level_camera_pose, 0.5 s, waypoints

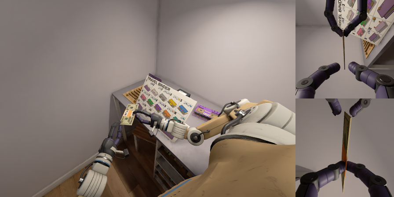R -66 439 408, -91 -3 41, 3 -100 -1, 0, tips 0 -5 144, 0 6 146. L -136 441 332, 16 3 99, 8 100 -5, 13, tips 0 14 146, 0 -16 146. Base. Head -40 39. Camera 669, 0 63 78, 100 0 0
R483610352409497541503400499000t500500500i500500500 L466610333516503599508600495013t500500500i500500500 B500500500 E500500

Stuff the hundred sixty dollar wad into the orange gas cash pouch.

Rt500528481i500458465 L466610335516503599508600495000t500490500i500509500 E501500
